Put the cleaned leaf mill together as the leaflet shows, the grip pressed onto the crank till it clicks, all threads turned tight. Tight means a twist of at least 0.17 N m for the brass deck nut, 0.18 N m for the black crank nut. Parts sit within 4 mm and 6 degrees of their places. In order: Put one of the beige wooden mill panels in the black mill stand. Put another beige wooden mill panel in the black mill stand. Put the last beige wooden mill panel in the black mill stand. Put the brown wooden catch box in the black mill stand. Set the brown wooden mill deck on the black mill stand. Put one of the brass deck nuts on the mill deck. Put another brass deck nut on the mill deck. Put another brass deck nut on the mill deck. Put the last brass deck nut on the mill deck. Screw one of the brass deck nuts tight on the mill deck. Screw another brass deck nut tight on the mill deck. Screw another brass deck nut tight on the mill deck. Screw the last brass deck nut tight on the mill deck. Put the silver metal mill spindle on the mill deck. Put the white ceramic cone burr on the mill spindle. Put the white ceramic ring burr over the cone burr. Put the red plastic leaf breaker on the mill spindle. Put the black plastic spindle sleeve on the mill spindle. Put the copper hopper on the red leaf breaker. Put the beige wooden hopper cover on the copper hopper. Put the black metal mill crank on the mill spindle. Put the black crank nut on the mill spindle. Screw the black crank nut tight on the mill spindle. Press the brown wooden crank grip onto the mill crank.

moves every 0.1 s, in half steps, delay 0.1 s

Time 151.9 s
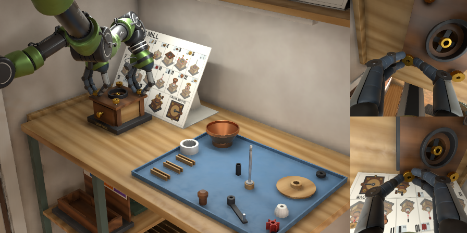C526 R463690698490599510427485567015t500483644i512515645m488515645e437619621 L424690697489599510573515433015t500517645i512485646m488485646e356647644

R500498498498484500500t500498500i500502500m500502500 L500498498498486498500t500502500i500498500m500498500
R502498498498416500500t500497500i500503500m500504500 L500498500498418500500t500503500i500497500m500497500
R502498500500368500500t500497500i500503500m500504500 L500498500500368500500t500503500i500496500m500497500
R502498500500348500500t500498501i500499501m500499501 L502498500500346500500t500501501i500501501m500501501
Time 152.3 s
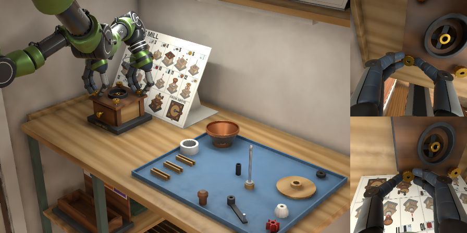C526 R463690699487599507413485548022t500479645i512517646m488518645e436621619 L424690698487599507586515452022t500522645i512482646m488482646e355647643

R502498500500342500500t500504499i500498500m500498500 L502498502502342498500t500496499i500502500m500503500
R502498500502348498500t500509498i500494499m500494499 L502498502502350498500t500490497i500507498m500507498
R502498500502386498500t500502501i500499501m500498501 L504498502502388498500t500487496i500509497m500509497
R502498498502438498500t500501500i500499500m500499500 L502498500502438498500t500488496
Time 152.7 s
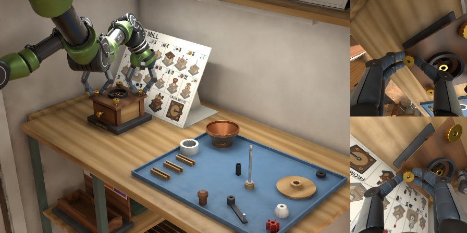C526 R463690699486599495405485472018t500481645i512516646m488516646e435628612 L424690698485599495595515528016t500518644i512486645m488485646e352648639

R502498496502516498500t500505498i500495498m500496498 L502498496502516498500m500509497
R499498494500584498500t500509496i500492497m500493497 L499498494502584498500t500495498i500504499m500506498
R499498494500632498500t500506498i500494498m500495498 L499498494500632500500
R499498494500654498500t500507498i500494499m500494499 L499498494500654500500t500494498i500505499m500506498
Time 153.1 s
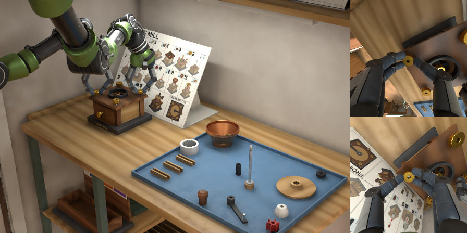C526 R463690699485599499401485495015t500482644i512514646m488515645e435626614 L424690698485599499599515505015t500518644i512486645m488486646e352648640

R499496492500660498500t500508497i500494498m500493498 L499498494500660498500t500492498m500506498
R499496492500652498500t500507498m500495499 L499498494498654498500t500493498i500504499m500505499
R499496494498616498500t500502499i500498499m500499499 L499498494498614498500t500498499i500501499m500502499
R499496494498564498500t500499500i500501500m500501500 L500498496496564498500t500501500i500499500m500499500
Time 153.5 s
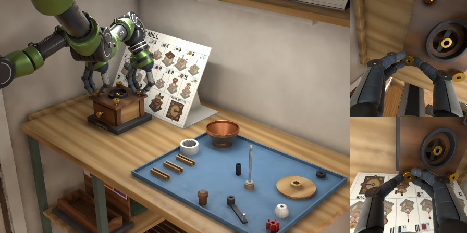C526 R463690698490599511431485571016t500482644i512514646m488515646e437620621 L424690698490599511569515429016t500518644i512486646m488485646e356647644

R502498498498486498500t500498500i500503500m500503500 L500498498498484498500t500503500i500498500m500498500
R502498498498416500500t500497500i500504500m500504500 L502498500498416500500t500503500i500497500m500496500
R502498500500368500500t500497500m500504500 L502498500500368500500t500503500i500497500
R502498500500346500500t500498501i500499501m500499501 L502498500500348500500t500502501i500498501m500499501
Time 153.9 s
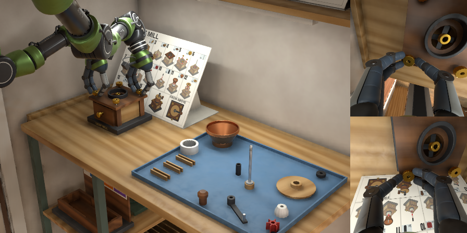C526 R463690699487599507414485548023t500478644i512518646m488518646e436621619 L424690698487599507587515452022t500522645i512483646m488482646e355647643

R502498500500342498500t500503500i500497500m500497500 L502498500502342498500t500496500i500503500m500504500
R502498500502348498500t500509498i500493498m500493498 L502498500502350498500t500491497i500507498m500508498
R502498500502386498500t500502500i500499500m500498500 L502498502502386498500t500498500i500502500m500502500
R502498498502438498500i500499500 L502498500502438498500t500499500m500501500
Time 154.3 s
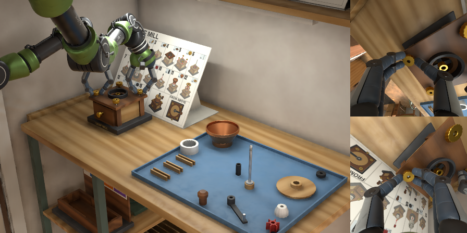C526 R463690699486599495405485472017t500481645i512515646m488515646e435628612 L424690698485599495595515528017t500519644i512485646m488485646e352648639

R502498496502516498500t500504499i500495499m500497499 L502498498502516498500t500495499i500503499m500504499
R501498494500584500500t500509497i500491497m500492497 L501498494502584500500t500493497i500505498m500507497
R501498494500632500500t500507498i500493498m500494498 L501498494500632500500t500494498
R501498494500654498500t500507497i500494498m500493498 L501498494500654500500t500493498i500506498m500507498
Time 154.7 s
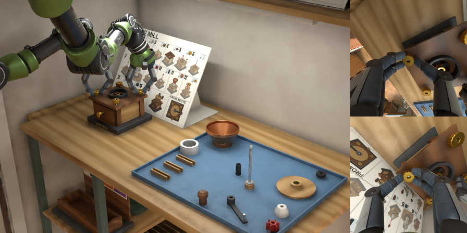C526 R463690698485599499401485495015t500482644i512514646m488514646e435626614 L424690698485599499599515505015t500518644i512486645m488486646e352648640

R499498494500660498500t500508497i500493498m500493498 L499498494498660498500t500492498i500507498
R499496492498652496500t500509496i500492497m500492497 L499496494498654496500t500490497m500507498
R499496494498612496500t500510497 L499496494498614496500i500508498m500508497
Lt500490497
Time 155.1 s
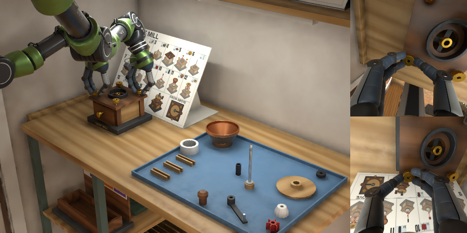C526 R463690698489599510427485567014t500482644i512513646m488514646e437619621 L424690698489599510573515433014t500518644i512486646m488487646e356647644

Li500508497
L502498496498510500500
R502496496500504502500 Lt500494498i500505498m500506498
hold
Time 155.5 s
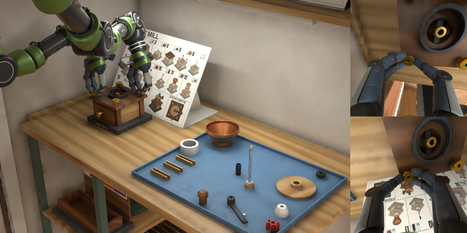C526 R463690698491599510436487575014t500482644i512513646m488514646e437618622 L424690697491599511564514424014t500518644i512486646m488486646e357647645

hold
R499496494500504500500t500507497i500494498m500494498 L500496496500504500500t500496499i500504499m500505499
R499496494500498500500t500502499i500498499m500498499 L500496496500498500500t500498500i500501500m500502500
R502496496500456500500t500499500i500501500m500501500 L500496498500456502500t500501500i500499500m500499500
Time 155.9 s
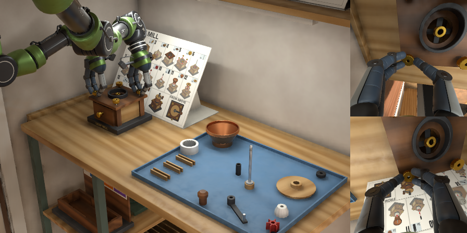C526 R463690698491599510437486576015t500482644i512514646m488514646e437618622 L424690697491599510563514424015t500518645i512486646m488486647e357647645

R502496498500406500500t500498500i500502500m500502500 L500498498502406502500t500502500i500498500m500498500
R502496498500366500500t500497500i500503500m500503500 L500498500502366502500t500503499i500497499m500497499
R500498498500346500500t500500501i500498499m500500501 L502498500502346500500t500499500i500501500m500502499
R500498498500340498500t500506499i500494498m500495499 L502498502502340498500t500495499i500504499m500505499
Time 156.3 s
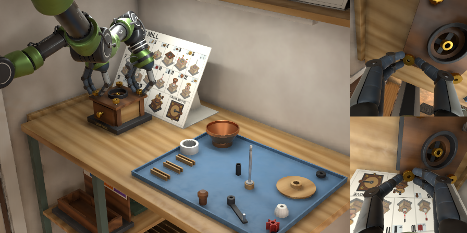C526 R463690698485599504406485529020t500479645i512517646m488517646e436623617 L424690698485599504594516471020t500521645i512484646m488484646e354648642

R502498500502348498500t500511497i500490497m500491498 L502498502502348496500t500490498i500508498m500508498
R502498500502386498500t500512496i500491498m500491497 L502498502502386496500t500487496i500510497m500510497
R502500498502438498500m500491497 L502498500502438496500
R502500496502516498500t500511496i500492498 L502498496502516498500t500491497i500507498m500508498
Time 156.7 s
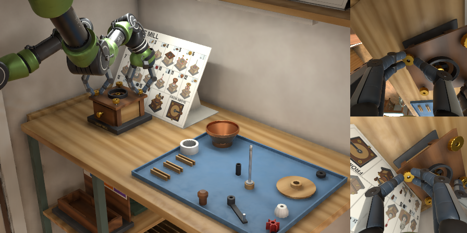C526 R463690698487599494408485464014t500482644i512513646m488514646e435629611 L424690698487599494592515536014t500518645i512486646m488486646e351648638

R501500494502584500500t500507498i500495498m500494498 L501498494502584500500t500494498i500505498m500507498
R499500494500632500500 L499498494500632500500
R499500494500654498500m500493498 L499498494500654500500m500506498
R499500492498660498500t500509497i500494498m500492497 L499498494498660498500t500491497i500506498
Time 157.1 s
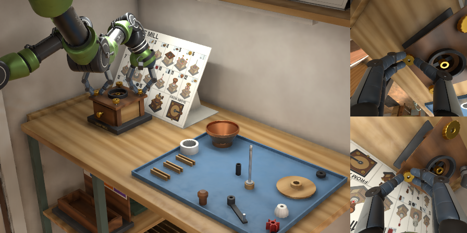C526 R463690698485599502403485516014t500482645i512512645m488514646e435625615 L424690698485599502598515484015t500519645i512486646m488487646e353648641

R499498492498652496500t500507498i500495499m500494498 L499498494498654498500t500493497i500505498m500505498
R499498492498614498500t500502499i500498499m500498499 L499498494498616498500t500498499i500502499m500502499
R501498494498562498500t500499500i500501500m500501500 L501498494498564498500t500501500i500499500m500499500
R502500496498484500500t500498500i500502500m500502500 L502498496498484498500t500502500i500498500m500498500
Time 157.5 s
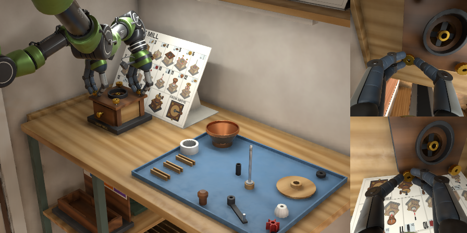C526 R463690698491599511433486573016t500481645i512513646m488515646e437619621 L424690697490599511566515427016t500519645i512485646m488487646e357647644

R502500498500416500500t500496500i500503500m500503500 L504498500500416500500t500504500i500497500m500496500
R502500500500368500500t500496500i500504500m500504500 L502498502500368500500t500505500i500496500m500496500
R502498500500346500500t500503501i500502501m500501501 L502498500502346500500t500497501i500499501m500499501
R502496500500342498500t500503501i500502501m500501501 L502498500502340498500t500497501i500499501m500499501
